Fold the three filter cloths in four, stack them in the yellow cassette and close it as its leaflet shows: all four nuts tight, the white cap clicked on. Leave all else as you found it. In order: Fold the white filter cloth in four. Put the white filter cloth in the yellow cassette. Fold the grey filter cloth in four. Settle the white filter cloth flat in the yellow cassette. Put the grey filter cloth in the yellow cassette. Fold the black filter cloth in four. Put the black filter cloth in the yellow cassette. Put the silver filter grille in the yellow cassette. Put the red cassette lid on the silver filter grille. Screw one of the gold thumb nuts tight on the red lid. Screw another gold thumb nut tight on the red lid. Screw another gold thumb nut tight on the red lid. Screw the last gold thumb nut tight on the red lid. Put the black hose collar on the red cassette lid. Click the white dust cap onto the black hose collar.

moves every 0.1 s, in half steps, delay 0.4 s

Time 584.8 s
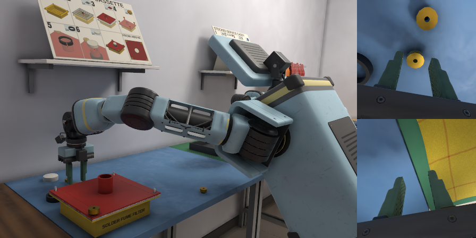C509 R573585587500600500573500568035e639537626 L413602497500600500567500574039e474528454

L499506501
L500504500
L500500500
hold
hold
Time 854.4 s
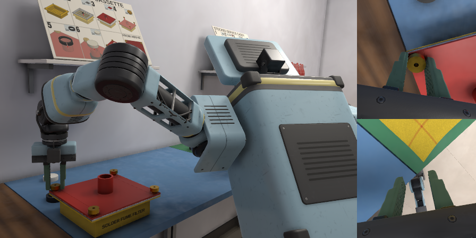C509 R599585567500600500597500526035e676537572 L416587449500600500595500530026e471504402

L500502500499582502506
L502502501499582502500
L502500501500582500506
L502500501500582500500
L500500500500582500500
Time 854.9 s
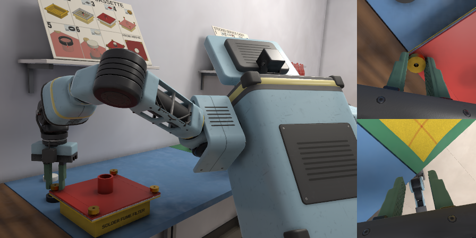C509 R599585567500600500597500526035e676537572 L416587449500600500599500483027e470508399

L500500500499582502506
L500500500499582502500
L500502500500584500500
L500502500500584500506
L500500500500582500500
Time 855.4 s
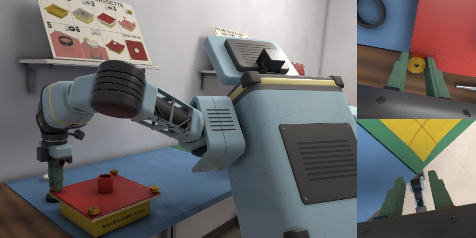C509 R600585567500600500597500526035e676537572 L416587450500600500560500420026e470513396

L500500500500582500506
L500500500500574500506
L500500500500546500500
L502500501500518500506
hold
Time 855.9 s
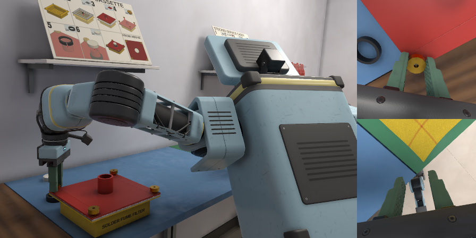C509 R599585567500600500597500526035e676537572 L416587449500600500489500401026e470518394

hold
L502500501500500500506
hold
hold
L500500500500500500515
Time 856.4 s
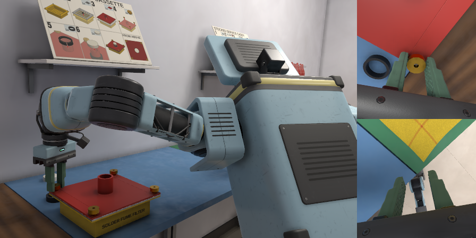C509 R599585567500600500597500526035e676537572 L416587449499600500461500408026e470519394

hold
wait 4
L500500500500490500500
L500500500500454500500
L500500500500418500500
L498498499500402500500
